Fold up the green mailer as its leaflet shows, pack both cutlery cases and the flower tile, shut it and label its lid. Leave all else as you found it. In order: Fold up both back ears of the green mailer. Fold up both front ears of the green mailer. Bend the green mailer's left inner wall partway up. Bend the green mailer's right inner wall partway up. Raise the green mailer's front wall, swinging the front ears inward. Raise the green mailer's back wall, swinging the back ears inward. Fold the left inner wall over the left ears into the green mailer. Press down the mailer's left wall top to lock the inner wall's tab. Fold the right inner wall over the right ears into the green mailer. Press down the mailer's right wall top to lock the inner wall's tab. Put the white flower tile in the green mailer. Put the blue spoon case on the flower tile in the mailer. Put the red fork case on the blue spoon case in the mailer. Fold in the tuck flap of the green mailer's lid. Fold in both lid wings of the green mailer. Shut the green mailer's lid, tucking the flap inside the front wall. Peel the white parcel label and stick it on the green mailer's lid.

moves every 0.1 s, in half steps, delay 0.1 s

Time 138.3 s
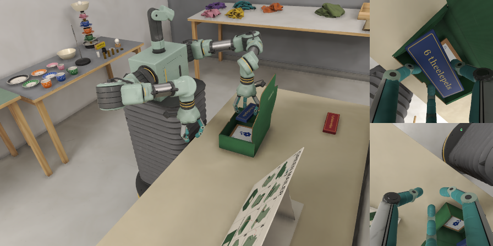C534 R489676489501600501549499587040t500472646i524514646m476514646e426604459 L554681533500600500583500444060t500552646i525484646m472484646e571621599

L484496474499488499500
hold
hold
hold
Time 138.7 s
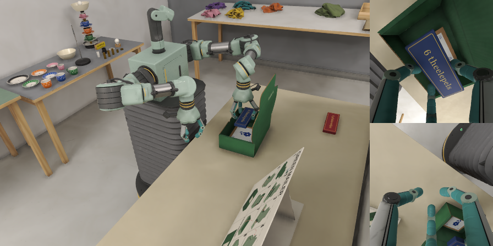C534 R489676489501600501549499587040t500472646i524514646m476514646e426604459 L551681527500600500587500451060t500552646i525484646m472484646e569622595

hold
hold
hold
L500498506
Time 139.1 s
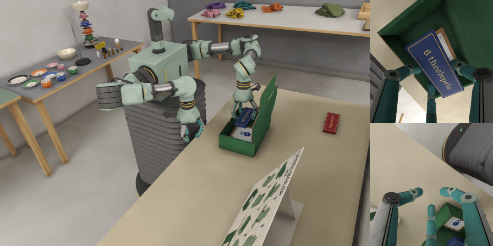C534 R489676488501600501549499587040t500472646i524514646m476514646e426604459 L551681527500600500587500451060t500552646i525484646m472484646e569622595

hold
hold
hold
hold
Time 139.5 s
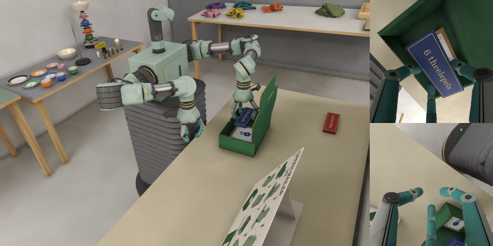C534 R489676489501600501549499587040t500472646i524514646m476514646e426604459 L551681528500600500587500450060t500552646i525484646m472484646e569622596

L506530500
L511564498
L511592498
L507594499
L501582501
